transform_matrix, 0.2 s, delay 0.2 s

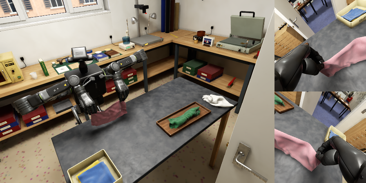R 459 -116 173, -1 10 -99, 100 0 -1, 0, tips 20 46 122, 22 56 126, 5 46 122, -12 47 122, -27 49 110. L 463 82 172, -1 -10 -100, -100 0 1, 0, tips 15 -42 123, 21 -55 126, 3 -52 125, -13 -47 121, -27 -49 109. Base. Camera 1303 -333 823, -70 47 -54, 59 80 -8
right matrix: 0.001 1.000 -0.006 0.459 0.995 -0.001 0.100 -0.116 0.100 -0.006 -0.995 0.173; gripper: 0.000; thumb: 0.020 0.046 0.122; index: 0.022 0.056 0.126; middle: 0.005 0.046 0.122; ring: -0.012 0.047 0.122; little: -0.027 0.049 0.110
left matrix: 0.002 -1.000 -0.007 0.463 -0.995 -0.001 -0.098 0.082 0.098 0.007 -0.995 0.172; gripper: 0.000; thumb: 0.015 -0.042 0.123; index: 0.021 -0.055 0.126; middle: 0.003 -0.052 0.125; ring: -0.013 -0.047 0.121; little: -0.027 -0.049 0.109
base: 0.000 0.000 0.000

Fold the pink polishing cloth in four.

right matrix: 0.002 1.000 -0.008 0.435 0.995 -0.001 0.099 -0.123 0.099 -0.008 -0.995 0.168; thumb: 0.020 0.072 0.107; index: 0.019 0.034 0.117; middle: 0.005 0.043 0.120; little: -0.028 0.049 0.110
left matrix: 0.002 -1.000 -0.009 0.437 -0.995 -0.001 -0.098 0.075 0.098 0.009 -0.995 0.168; thumb: 0.020 -0.072 0.107; index: 0.020 -0.034 0.116; middle: 0.004 -0.043 0.120
